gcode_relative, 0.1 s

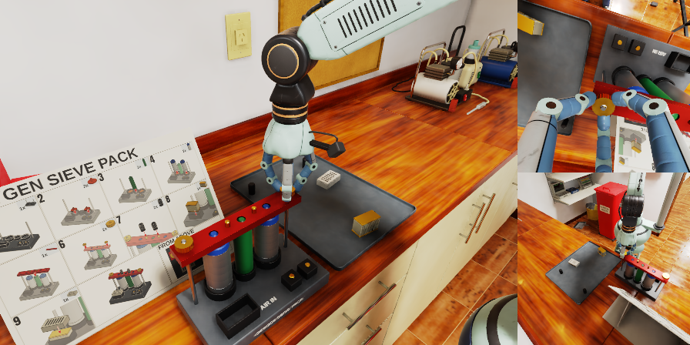R 439 162 195, 0 -1 -100, 32 95 -1, 23, tips 0 -20 146, 17 10 146, -17 9 146. Base. Camera 98 545 570, 62 -56 -55, -68 -73 -2

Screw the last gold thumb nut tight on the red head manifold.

G91 G1 X0.1 Y-0.1 Z0.3 A0.0 B0.0 C-11.4 S7.9
